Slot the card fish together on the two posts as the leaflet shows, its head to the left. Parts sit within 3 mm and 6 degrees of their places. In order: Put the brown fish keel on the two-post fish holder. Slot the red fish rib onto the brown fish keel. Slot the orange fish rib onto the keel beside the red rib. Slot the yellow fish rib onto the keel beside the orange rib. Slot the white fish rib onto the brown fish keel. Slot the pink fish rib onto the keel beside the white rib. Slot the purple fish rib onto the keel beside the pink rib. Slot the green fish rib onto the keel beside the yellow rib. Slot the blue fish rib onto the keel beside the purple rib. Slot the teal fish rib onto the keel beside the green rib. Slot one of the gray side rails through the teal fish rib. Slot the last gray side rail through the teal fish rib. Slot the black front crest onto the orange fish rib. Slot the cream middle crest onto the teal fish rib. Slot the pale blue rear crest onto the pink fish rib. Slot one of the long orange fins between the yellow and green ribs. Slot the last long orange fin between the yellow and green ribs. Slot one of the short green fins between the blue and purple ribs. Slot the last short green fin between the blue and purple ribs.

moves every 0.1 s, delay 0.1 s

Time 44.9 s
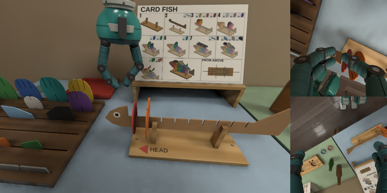C532 R570451249500600500415500553126t500425646i512574647m488574647e588407178 L485532324492600497593509536010t500514645i512487647m488487647e417456321 E532532

L474502518500481500500
L474502518501481500500
L474503518501482500500
L474503518501482500500
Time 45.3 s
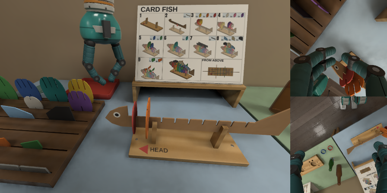C532 R570451249500600500415500553126t500425646i512574647m488574647e588407178 L475533331493600495581508558010t500514645i512487647m488487647e409456318 E532532

L474503518501482500500
L474502519501482500500
L474502518501482500500
L473503518501482500500
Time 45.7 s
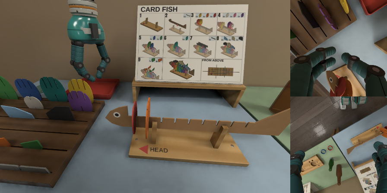C532 R570451249500600500415500553126t500425646i512574647m488574647e588407178 L461534340495600495559507580010t500514645i512487647m488487647e399455313 E532532

L474503518501482500500
L474503518500482500500e490495492
L474502518500482500500
L474502518501482500500
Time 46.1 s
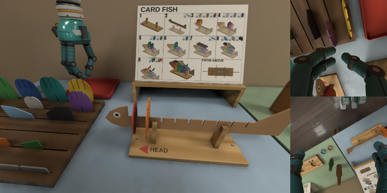C532 R570451249500600500415500553126t500425646i512574647m488574647e588408178 L451535347497600494538507592010t500514645i512487647m488487647e395454310 E532532

L474504518501481500500
L477504516501484500500
L482505513501488500500
L489507508501492500500
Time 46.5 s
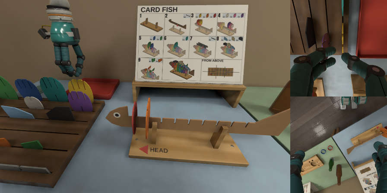C532 R570451249500600500415500553126t500425646i512574647m488574647e588407178 L441537355499600495513505599010t500514645i512487647m488487647e392454308 E532532

L495510503500496500500
L499509501
hold
hold
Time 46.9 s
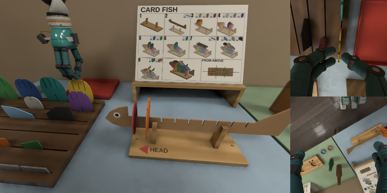C532 R570451249500600500415500553126t500425646i512574647m488574647e588407178 L439540356499600495508505600010t500514645i512487647m488487647e392455308 E532532

hold
L499507499
L499513499
L500513500
L500509500
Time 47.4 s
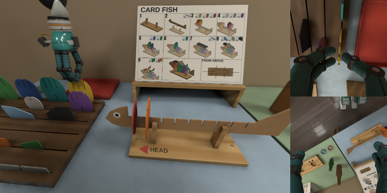C532 R570451249500600500415500553126t500425646i512574647m488574647e588407178 L438544356499600495508505600010t500514645i512487647m488487647e392457309 E532532

L500505500
hold
hold
Lt500496500i500505500m500504500
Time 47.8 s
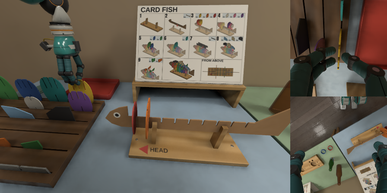C532 R570451249500600500415500553126t500425646i512574647m488574647e587407178 L438546356499600495508505600010t500514645i512487647m488487647e392457309 E532532

Li500506500m500505500
Lt500496500m500505500
Lt500496501i500506500m500505500
Lt500496501m500505500
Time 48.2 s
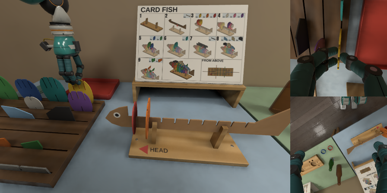C532 R570451249500600500415500553126t500425646i512574647m488574647e588407178 L438546356499600495508505600002t500510645i512492647m488491647e392457309 E532532

Lt500497499i500503499m500503499
L500499500t500492495i500507496m500506496
L500489500t500487492i500511494m500510494
L500476500t500486492i500511494m500510495
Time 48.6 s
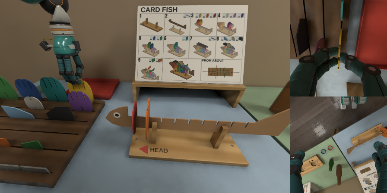C532 R570451249500600500415500553126t500425646i512574647m488574647e588407178 L438544356499600495508505600000t500509645i512494647m488493646e392457308 E532532

L500463500t500486493i500511495m500511496
L500453500
L501448500
L503448499500502500500
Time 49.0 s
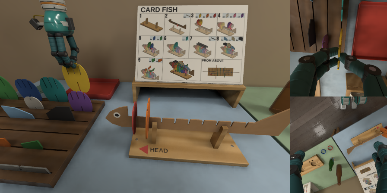C532 R570451249500600500415500553126t500425646i512574647m488574647e588407178 L438527356499600495508505600000t500508645i512494646m488494646e390452306 E532532

L511453493500507500500
L520462487499512500500
L527477484499516500500
L530491482500518500500e511496508
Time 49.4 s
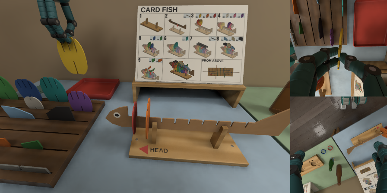C532 R570451249500600500415500553126t500425646i512574647m488574647e587407178 L446508351499600495524505597000t500508645i512494646m488494646e391448305 E532532

L531498481500519500500e511497508
L531499481500519500500e513500510
L531499481500519500500e514499510
L530501481499519500500
